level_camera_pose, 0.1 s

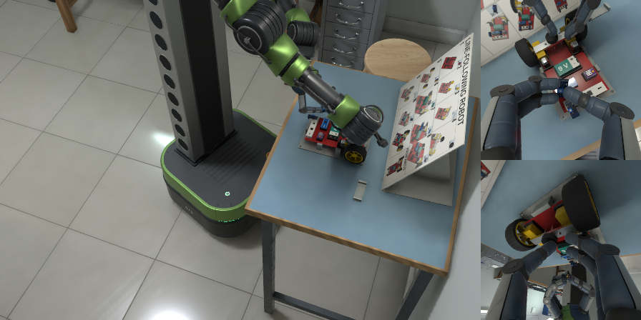R 271 1177 979, -15 90 42, -77 16 -62, 12, tips 0 -15 146, 12 14 147, -12 15 146. L 196 1172 1062, 53 74 -42, -77 22 -59, 4, tips 0 11 129, 12 -10 131, -12 -10 130. Base. Camera 2059, -4 80 60, 100 5 0
R568794495485590542423516438012t500500500i500500500m500500500 L549793516553574458423522441004t500500500i500500500m500500500 B500500500

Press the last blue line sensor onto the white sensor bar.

R567795495485590541423516438013t500499500m500500499 L544794512536587467431502428000t500491494i500505497m500505497
